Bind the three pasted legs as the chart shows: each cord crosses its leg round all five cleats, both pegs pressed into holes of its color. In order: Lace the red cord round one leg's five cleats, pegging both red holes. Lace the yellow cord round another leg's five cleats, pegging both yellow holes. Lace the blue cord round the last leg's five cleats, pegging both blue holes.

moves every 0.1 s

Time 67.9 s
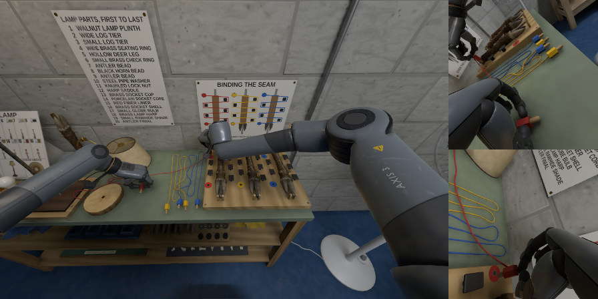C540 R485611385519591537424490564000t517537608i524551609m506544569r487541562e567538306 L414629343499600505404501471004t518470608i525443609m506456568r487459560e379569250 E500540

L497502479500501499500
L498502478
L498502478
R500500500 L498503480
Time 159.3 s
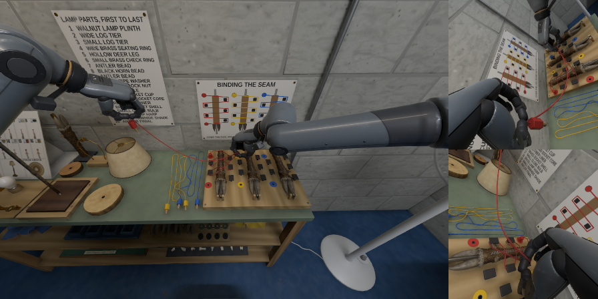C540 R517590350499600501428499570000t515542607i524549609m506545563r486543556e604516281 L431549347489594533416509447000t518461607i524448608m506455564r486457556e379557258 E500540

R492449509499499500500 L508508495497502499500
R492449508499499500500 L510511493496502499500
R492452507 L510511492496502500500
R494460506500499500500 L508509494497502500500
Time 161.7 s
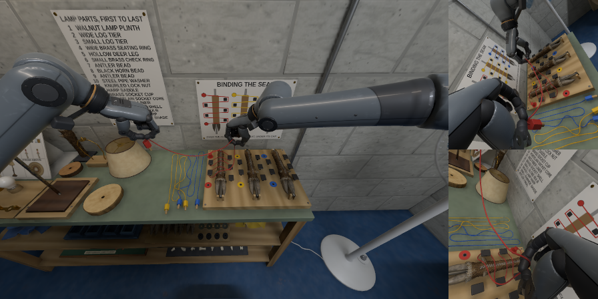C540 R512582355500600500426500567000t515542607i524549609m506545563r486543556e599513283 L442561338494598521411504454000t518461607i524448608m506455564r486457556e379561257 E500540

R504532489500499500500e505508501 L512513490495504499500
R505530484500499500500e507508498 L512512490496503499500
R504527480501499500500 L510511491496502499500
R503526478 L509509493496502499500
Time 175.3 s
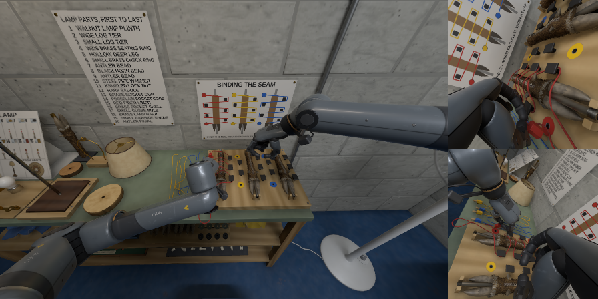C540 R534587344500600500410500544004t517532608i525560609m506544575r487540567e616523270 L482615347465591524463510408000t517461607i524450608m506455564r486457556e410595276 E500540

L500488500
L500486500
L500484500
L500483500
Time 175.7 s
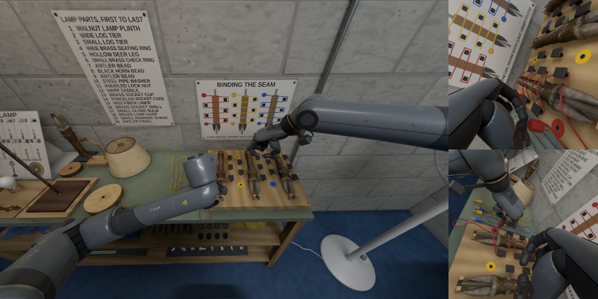C540 R534587344500600500410500544004t517532608i525560609m506544575r487540567e616523270 L482609347465591524463510408000t517461607i524450608m506455564r486457556e410594277 E500540

L502481499
L503481497
L507486497
L511493497
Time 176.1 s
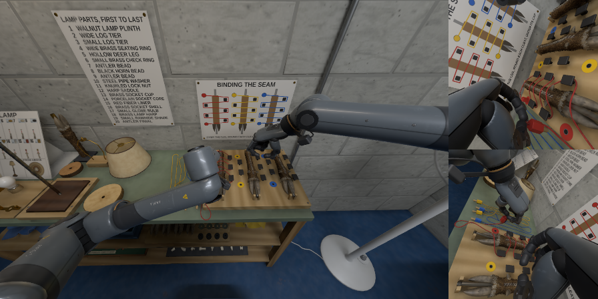C540 R534587344500600500410500544004t517532608i525560609m506544575r487540567e616523270 L485602346465591524463510408000t517461607i524450608m506455564r486457556e413593281 E500540

L511501497
L508507497
L505508497
L502507498
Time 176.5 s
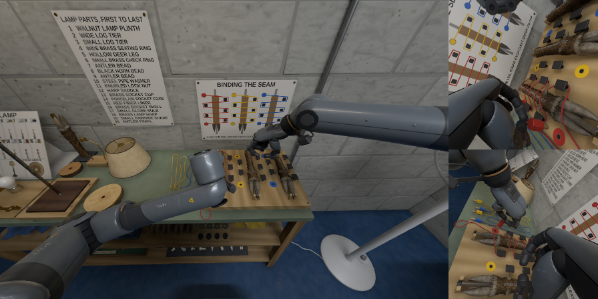C540 R534587344500600500410500544004t517532608i525560609m506544575r487540567e616523270 L488605345465591523463510408000t517461607i524450608m506455564r486457556e415594281 E500540

hold
hold
hold
hold
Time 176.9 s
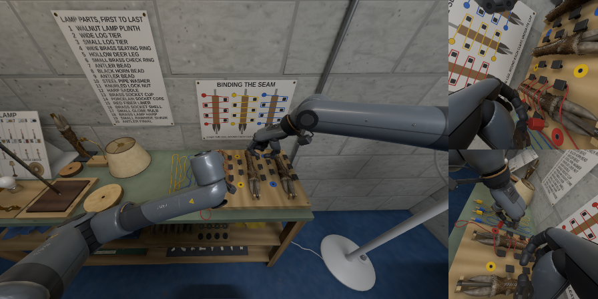C540 R534587344500600500410500544004t517532608i525560609m506544575r487540567e616523270 L488605345465591523463510408000t517461607i524450608m506455564r486457556e415594281 E500540

L500501500
L499502499
L497504498
L496507497
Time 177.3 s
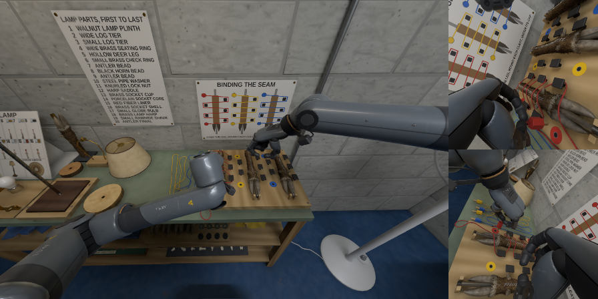C540 R534587344500600500410500544004t517532608i525560609m506544575r487540567e616523270 L487607344465591524463510408000t517461607i524450608m506455564r486457556e415594280 E500540

L495510497e493500495
L494509498
L494508499
L496506499
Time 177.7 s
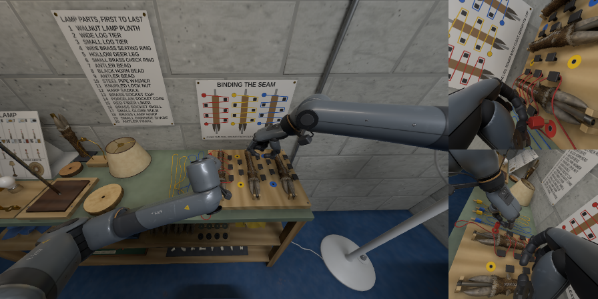C540 R534587344500600500410500544004t517532608i525560609m506544575r487540567e616523270 L485611343465591523463510408000t517461607i524450608m506455564r486457556e412595278 E500540

L498504499
L499501500
hold
hold
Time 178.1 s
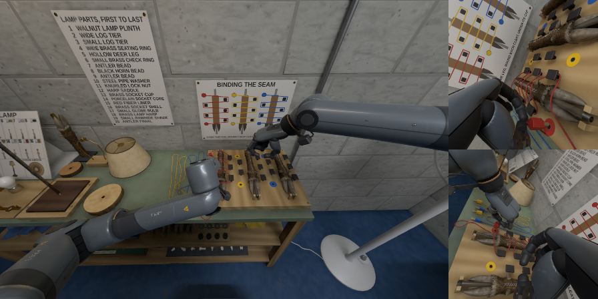C540 R534587344500600500410500544004t517532608i525560609m506544575r487540567e616523270 L484611343465591524463510408000t517461607i524450608m506455564r486457556e411595277 E500540

hold
L500500500
L499502501
L497503501
L496504502
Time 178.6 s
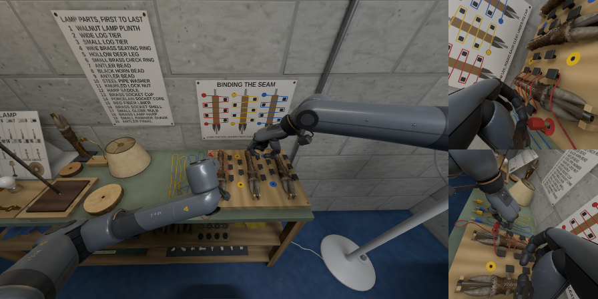C540 R534587344500600500410500544004t517532608i525560609m506544575r487540567e616523270 L484612344465591524463510408000t517461607i524450608m506455564r486457556e410595277 E500540

L496504503
L497504503
L498503502
L499502501
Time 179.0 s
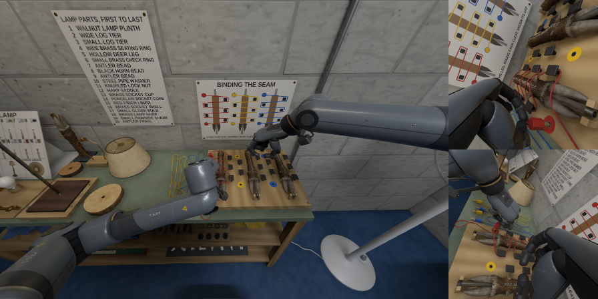C540 R534587344500600500410500544004t517532608i525560609m506544575r487540567e616523270 L482614345465591523463510408000t517461607i524450608m506455564r486457556e410595276 E500540

L499502501
L499502502
L499502502
L499501502
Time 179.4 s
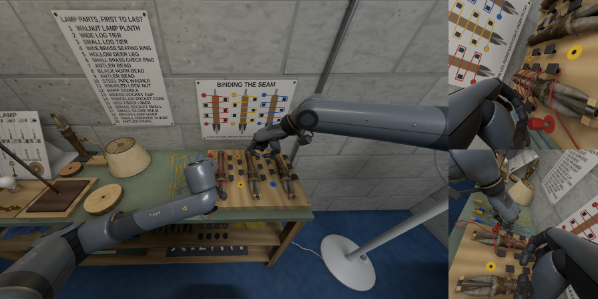C540 R534587344500600500410500544004t517532608i525560609m506544575r487540567e616523270 L482615345465591523463510408000t517461607i524450608m506455564r486457556e409595276 E500540

L499502501
L500502501
L500503501
hold
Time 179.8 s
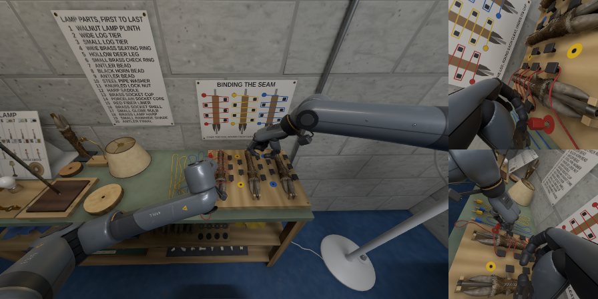C540 R534587344500600500410500544004t517532608i525560609m506544575r487540567e616523270 L482616346465591524463510408000t517461607i524450608m506455564r486457556e409595275 E500540

L500502500
hold
L501502499
L502501499
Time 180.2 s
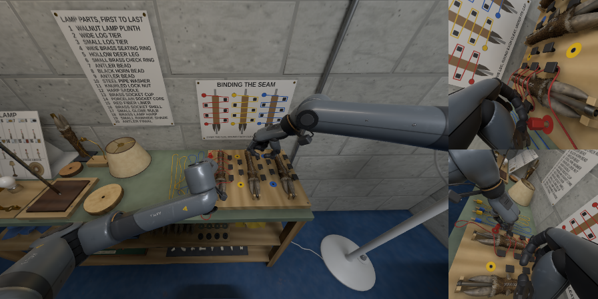C540 R534587344500600500410500544004t517532608i525560609m506544575r487540567e616523270 L482616346465591524463510408000t517461607i524450608m506455564r486457556e409596275 E500540

L502501500
hold
hold
hold
L500501500
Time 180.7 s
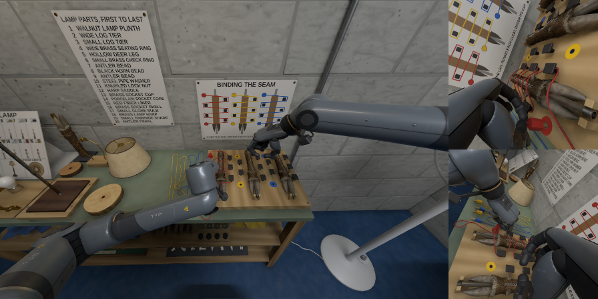C540 R534587344500600500410500544004t517532608i525560609m506544575r487540567e616523270 L482616346465591524463510408000t517461607i524450608m506455564r486457556e410596276 E500540

L501503500
L501505500
L500507500
L499509500
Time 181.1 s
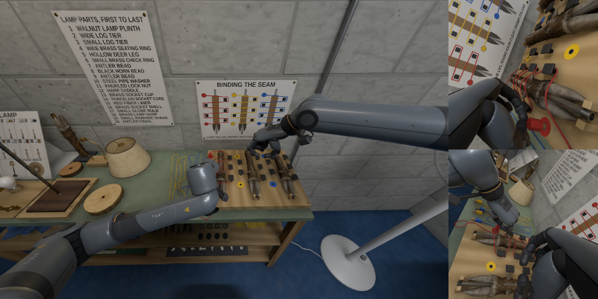C540 R534587344500600500410500544004t517532608i525560609m506544575r487540567e616523270 L483617346465591524463510408000t517461607i524450608m506455564r486457556e410596275 E500540

L498511500
L497511500
L496512500
L496513500
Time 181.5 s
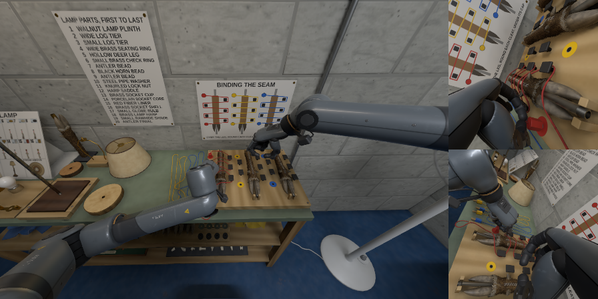C539 R534587344500600500410500544004t517532608i525560609m506544575r487540567e616523270 L482619347466591525463511408000t517461607i524449607m506455564r486457556e409597275 E500540

L496513500
L497510500
hold
hold
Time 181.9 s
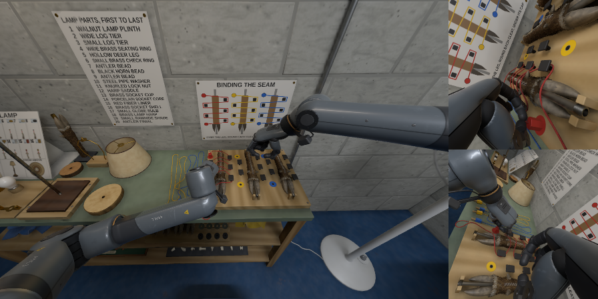C539 R534587344500600500410500544004t517532608i525560609m506544575r487540567e616523270 L482620347466591525463511408000t517461607i524449607m506455564r486457556e409597274 E500540

L499503500t502495498i500504499r500500501
L500497501t501500500i500498501m500501504r500501504
L500495502t501506500i501492501m500501508r500502508
R500500500 L500495501t501507501i501490501m500500508r500500507
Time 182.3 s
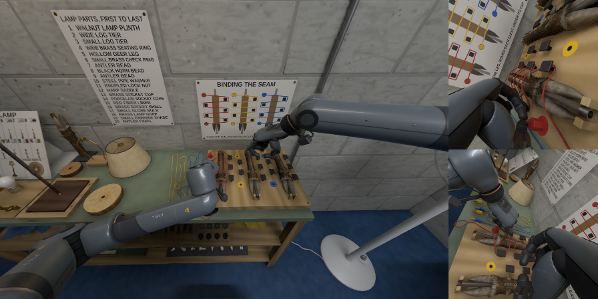C540 R534587344500600500410500544004t517532608i525560609m506544575r487540567e616523270 L482619347465591523463510408000t517463607i525445608m506456569r487459562e410596275 E500540

L500496500t500507501m500500506r500500506
R501500499 L501496499m500500504r500501504
L502495499t500501500
R500500500 L503492497r500501501e502496505
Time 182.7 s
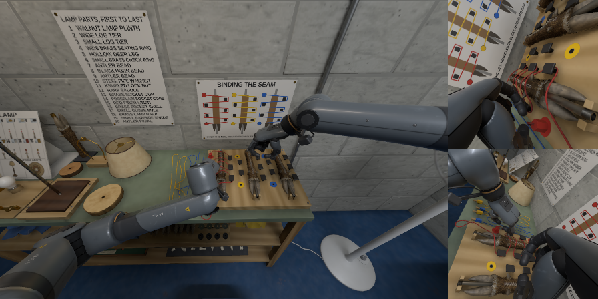C540 R535587344500600500410500544004t517532608i525560609m506544575r487540567e616523269 L483617346465591523463510408004t517468608i525439609m506456574r487460567e410596275 E500540

L505486495
L507479493
L509473492
L508470492499501500500
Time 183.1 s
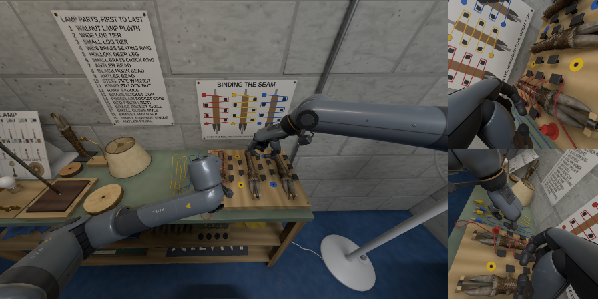C540 R535587344500600500410500544004t517532608i525560609m506544575r487540567e616523270 L486607343465591524463510408004t517468608i525439609m506456575r487460567e413595279 E500540

L499478495496506498500
L489489498494512496500
L483495500493516495500
L482495501492516495500
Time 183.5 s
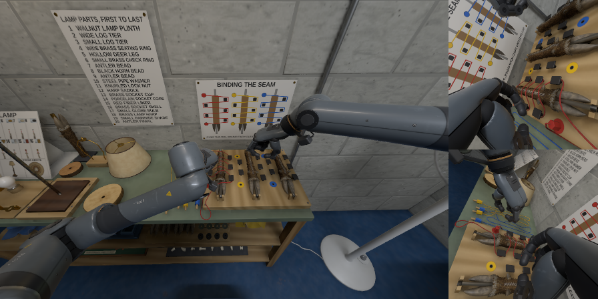C540 R535587344500600500410500544004t517532608i525560609m506544575r487540567e616523270 L482602342475594521447504415004t517468608i525439609m506456575r487460567e407592276 E500540

R499500500 L484495501492516495500
L485495500492516495500
L484495500492516495500
L483496501492516494500
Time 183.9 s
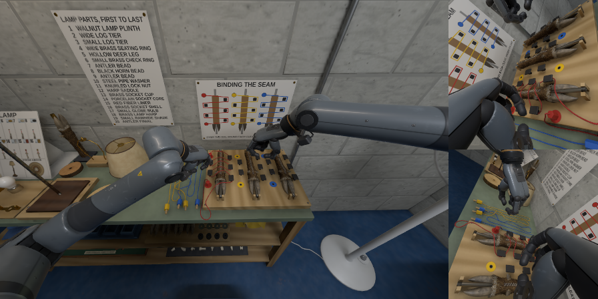C540 R534587344500600500410500544004t517532608i525560609m506544575r487540567e616523270 L475600342486598514428500431004t517468608i525439609m506456575r487460567e399589271 E500540

L482497500492516494500
L481497499492516495500
L477499496492516495500
L471503492493515495500
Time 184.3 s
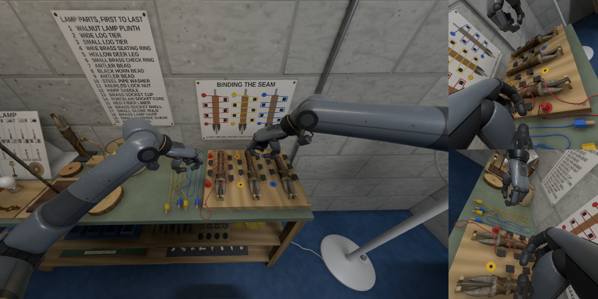C540 R534587344500600500410500544004t517532608i525560609m506544575r487540567e616523270 L466599341497600505413500450004t517468608i525439609m506456575r487460567e393586266 E500540

L465511484496511497500
L460519477498507499500
L461525475500503500500
L466528478501501500500
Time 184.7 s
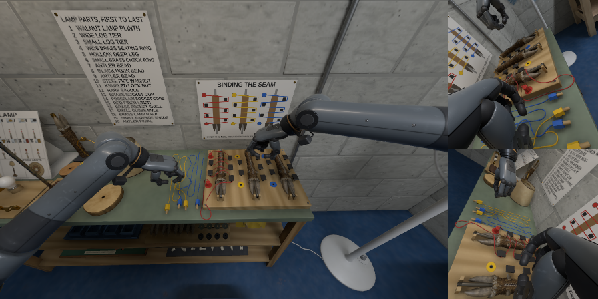C540 R534587344500600500410500544004t517532608i525560609m506544575r487540567e616523270 L450608332500600504409502458004t517468608i525439609m506456575r487460567e386586250 E500540

R501500500 L477529484501500501500
L488528491
L495522496
L498516499
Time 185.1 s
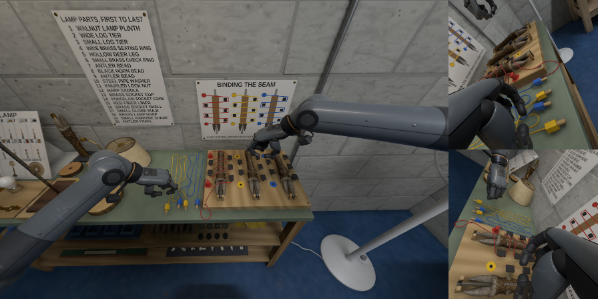C540 R535587344500600500410500544004t517532608i525560609m506544575r487540567e616523270 L445618328499600505409501458004t517468608i525439609m506456575r487460567e385588240 E500540

L499508500
hold
L500500499
hold
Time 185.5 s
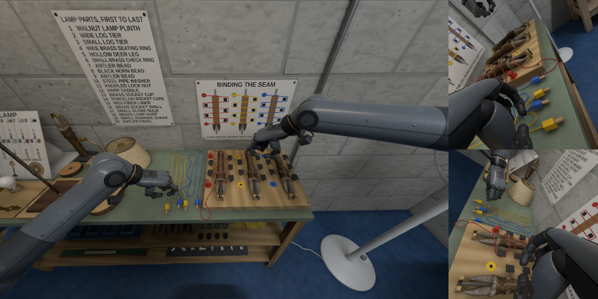C540 R535587344500600500410500544004t517532608i525560609m506544575r487540567e616523270 L445620328499600505409501458004t517468608i525439609m506456575r487460567e385589239 E500540

L500501500
L500506500
L500511500
L500517499500501500500
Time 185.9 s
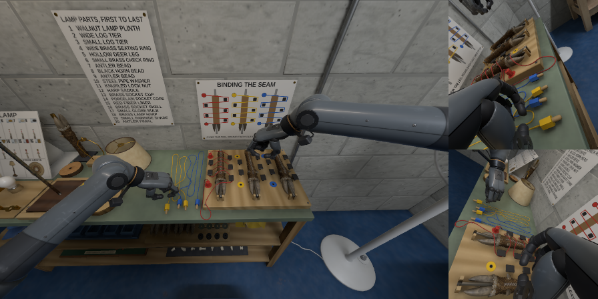C540 R535587344500600500410500544004t517532608i525560609m506544575r487540567e616523270 L445623328499600505409501459004t517468608i525439609m506456575r487460567e385589239 E500540

L500520500
L500519500
L501515500
L501511500
